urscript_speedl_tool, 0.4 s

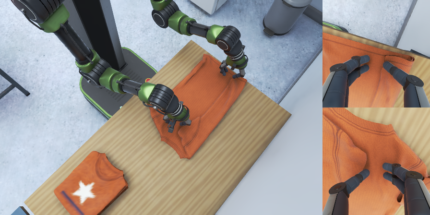R 72 1065 330, 1 100 0, -95 1 31, 28, tips 0 -23 145, 12 22 146, -12 22 146. L 329 1072 569, 0 100 -1, 86 -1 -51, 29, tips 0 23 145, 12 -22 146, -12 -22 147. Base. Camera 1102, 0 94 35, 100 -1 0

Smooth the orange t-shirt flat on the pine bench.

speedl(in_tool([-0.015, 0.036, -0.060, -0.01, 0.01, -0.03]), a=5) # right
rq_move(198) # right
set_thumb([0.000, 0.000, 0.000]) # right
set_index([0.000, 0.000, 0.000]) # right
set_middle([0.000, 0.000, 0.000]) # right
speedl(in_tool([0.011, -0.036, -0.056, 0.00, 0.00, 0.00]), a=5) # left
rq_move(197) # left
set_thumb([0.000, 0.000, 0.000]) # left
set_index([0.000, 0.000, 0.000]) # left
set_middle([0.000, 0.000, 0.000]) # left
set_base([0.000, 0.000, 0.000])
